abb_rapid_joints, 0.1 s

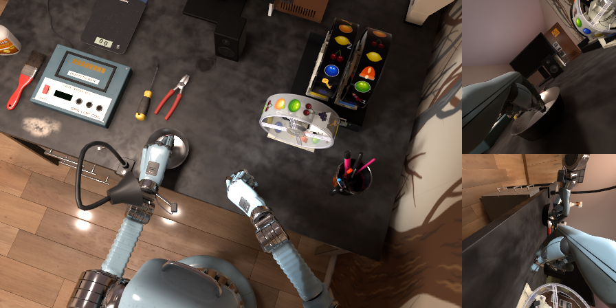R joints 18 37 -34 130 25 -58 -47, 465 -28 67, 72 -24 -65, 18 97 -16, 9, tips 17 65 127, 16 113 127, 6 69 81, -9 63 72, -21 61 63. L joints -11 13 -3 121 -10 -31 23, 496 244 30, 44 4 -90, -89 -9 -45, 0, tips 18 -81 126, 19 -94 127, 6 -68 82, -10 -65 57, -22 -63 51. Torso joints 365. Camera 190 -69 1381, 25 9 -96, 32 -95 0
T_ROB_R: MoveAbsJ [18.0,36.5,-33.7,130.0,25.2,-57.5,-47.1], vmax, fine, tool0;
T_ROB_R: g_MoveTo 8.8;
T_ROB_R: Set_thumb [16.9,65.4,126.7];
T_ROB_R: Set_index [15.8,112.6,127.4];
T_ROB_R: Set_middle [6.2,68.8,81.0];
T_ROB_R: Set_ring [-9.5,63.2,72.1];
T_ROB_R: Set_little [-20.5,60.6,63.0];
T_ROB_L: MoveAbsJ [-11.2,12.9,-2.7,120.9,-10.5,-30.7,23.4], vmax, fine, tool0;
T_ROB_L: g_MoveTo 0.0;
T_ROB_L: Set_thumb [18.2,-80.7,125.9];
T_ROB_L: Set_index [19.2,-93.8,127.0];
T_ROB_L: Set_middle [6.0,-67.8,81.8];
T_ROB_L: Set_ring [-9.8,-64.6,57.3];
T_ROB_L: Set_little [-21.9,-62.8,50.8];
Set_torso [365.0];

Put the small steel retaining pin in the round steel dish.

T_ROB_R: MoveAbsJ [18.0,36.6,-33.7,130.0,25.3,-57.5,-47.1], vmax, fine, tool0;
T_ROB_R: g_MoveTo 8.2;
T_ROB_R: Set_thumb [16.0,65.8,126.4];
T_ROB_R: Set_index [15.8,112.5,127.5];
T_ROB_R: Set_middle [6.6,68.0,81.2];
T_ROB_R: Set_ring [-9.9,62.9,71.7];
T_ROB_R: Set_little [-19.7,60.8,63.2];
T_ROB_L: MoveAbsJ [-11.4,12.8,-2.7,120.8,-10.5,-30.5,23.4], vmax, fine, tool0;
T_ROB_L: Set_thumb [17.2,-72.3,127.3];
T_ROB_L: Set_index [17.8,-105.3,127.0];
T_ROB_L: Set_middle [6.2,-68.1,80.6];
T_ROB_L: Set_ring [-9.9,-64.2,60.1];
T_ROB_L: Set_little [-21.1,-61.8,52.7];
